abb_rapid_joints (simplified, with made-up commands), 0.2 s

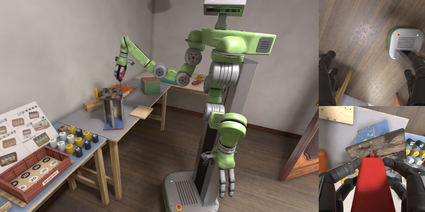R joints 19 17 74 40 107 163 16, 583 -366 1227, 22 -7 -97, 31 95 0, 34, tips 19 -24 145, 18 26 145, -18 25 145, -18 -25 145. L joints 72 -51 90 79 105 165 123, 173 473 1066, 0 0 -100, 0 -100 0, 126, tips 18 74 147, 18 -74 147, -18 -74 147, -18 74 147. Torso joints 831. Base. Camera 509 874 1620, -17 -87 -47, -98 17 5
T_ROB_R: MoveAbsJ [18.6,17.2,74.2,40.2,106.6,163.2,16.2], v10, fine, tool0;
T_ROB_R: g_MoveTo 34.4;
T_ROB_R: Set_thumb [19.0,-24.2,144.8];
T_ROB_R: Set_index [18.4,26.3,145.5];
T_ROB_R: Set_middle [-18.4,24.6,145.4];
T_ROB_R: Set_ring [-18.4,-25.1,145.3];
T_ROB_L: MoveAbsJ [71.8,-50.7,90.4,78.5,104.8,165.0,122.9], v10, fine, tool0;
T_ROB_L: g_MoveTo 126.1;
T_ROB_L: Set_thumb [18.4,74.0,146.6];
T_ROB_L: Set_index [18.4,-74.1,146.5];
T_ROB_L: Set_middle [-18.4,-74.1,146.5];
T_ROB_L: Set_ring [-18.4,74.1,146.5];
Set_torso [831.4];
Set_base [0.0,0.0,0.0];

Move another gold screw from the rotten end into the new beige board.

T_ROB_R: MoveAbsJ [18.7,15.8,74.1,41.7,106.9,162.9,16.4], v30, fine, tool0;
T_ROB_R: g_MoveTo 19.6;
T_ROB_R: Set_thumb [18.3,13.2,124.6];
T_ROB_R: Set_index [18.4,-26.3,111.3];
T_ROB_R: Set_middle [-18.4,-27.8,110.7];
T_ROB_R: Set_ring [-18.4,26.8,111.3];
Set_base [0.1,-0.2,0.0];
